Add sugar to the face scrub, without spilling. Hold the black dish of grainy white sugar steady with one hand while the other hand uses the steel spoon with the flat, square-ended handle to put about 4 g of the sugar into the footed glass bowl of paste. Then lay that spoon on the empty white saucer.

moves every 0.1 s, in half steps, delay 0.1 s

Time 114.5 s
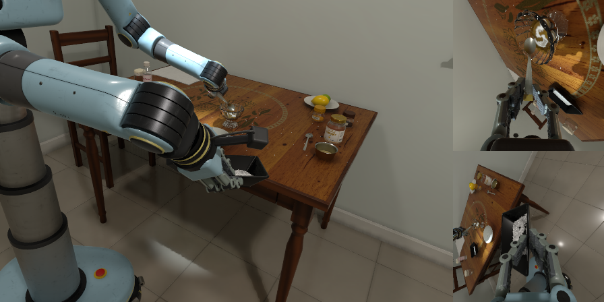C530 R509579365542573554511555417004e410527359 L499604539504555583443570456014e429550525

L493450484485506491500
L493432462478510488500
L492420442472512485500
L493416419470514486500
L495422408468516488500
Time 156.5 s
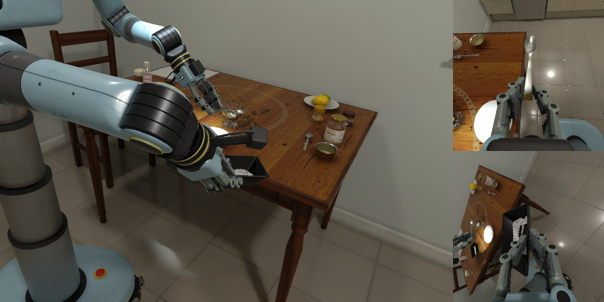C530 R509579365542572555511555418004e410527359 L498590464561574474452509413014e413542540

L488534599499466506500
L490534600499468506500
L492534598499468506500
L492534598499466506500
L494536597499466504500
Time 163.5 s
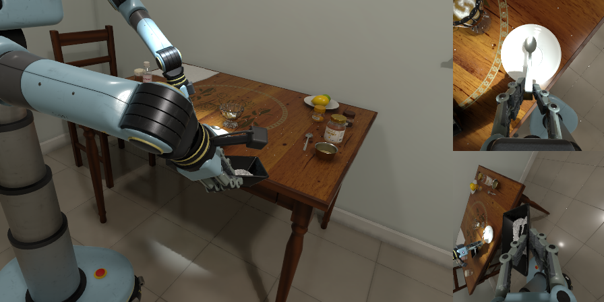C530 R509579365542573554511555417004e410527359 L478623504532595501506499400014e411529551

hold
hold
hold
hold
L496510501501500496500
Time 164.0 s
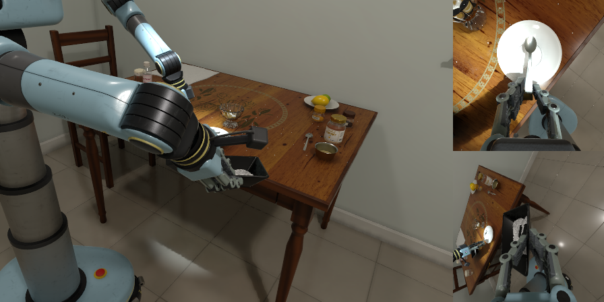C530 R509579365542573554511555417004e410527359 L478624504532595501506499400014e410530551

L492520501501500494500
L488526498501500492500
L488524498501500494500
L490522498501498496500
L494518499
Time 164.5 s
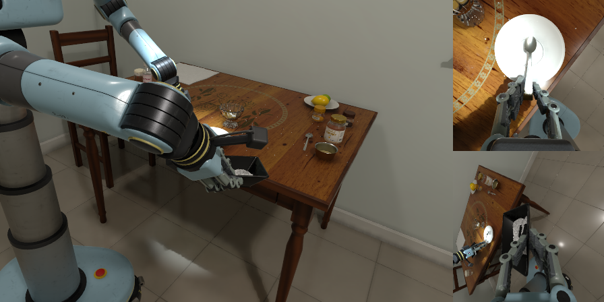C530 R509579365542573554511555417004e410527359 L476630504536593502506499400014e403536546

L498514500500500498500
L500508500
hold
hold
L500500500
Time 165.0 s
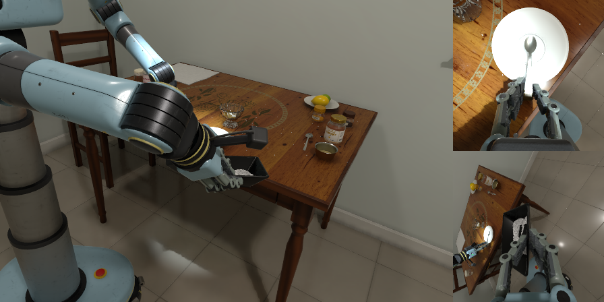C530 R509579365542573554511555417004e410527359 L476632504537593502507499400014e402538545

hold
hold
L498500500498500502517
hold
hold
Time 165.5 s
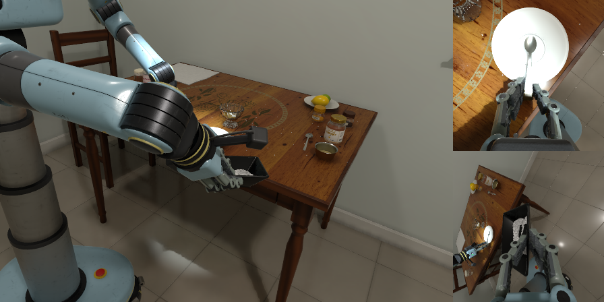C530 R509579365542573554511555417004e410527359 L476632504537593501507499400018e402537545

hold
L500498498
L500496498
L498488500
L492476501
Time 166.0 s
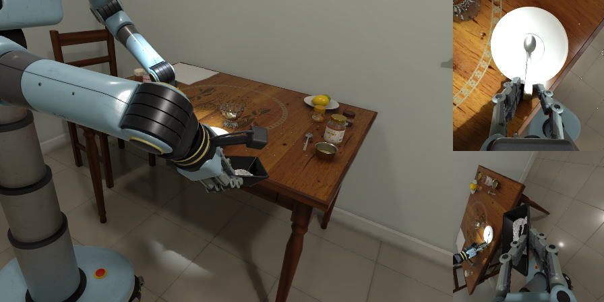C530 R509579365542573554511555417004e410527359 L476632503537593501507498400032e402537545

L488456500
L484440499
L489432492
L495434485
L499440482
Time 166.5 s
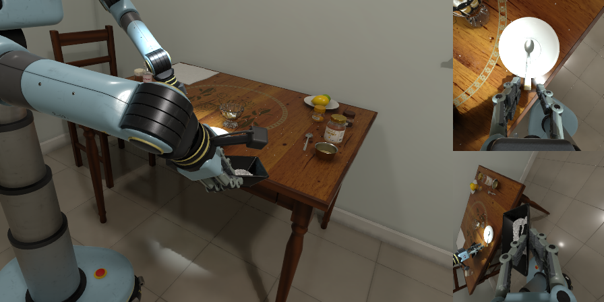C530 R509579365542573554511555418004e410527359 L473619503537593501507498400032e410524555

L501450486
L499470492
hold
hold
hold
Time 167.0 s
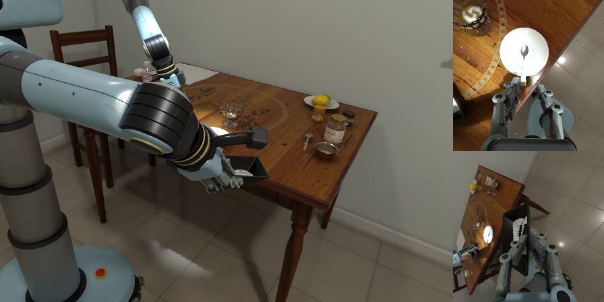C530 R509579365542573554511555417004e410527359 L473611500537593501507498400032e416517558

L505488483496500499500
L511476463490500498500
L520460435484500497500
L528448414478500498500
L531440396474500497500
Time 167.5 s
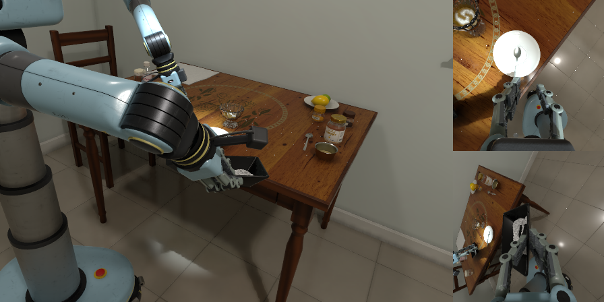C530 R509579365542573554511555417004e410527359 L475606493537593496507492401032e418518557

L534440390470500498500
L535444386468500498500
L537446385468500498500
L538450381468500496500
L539452379468500496500
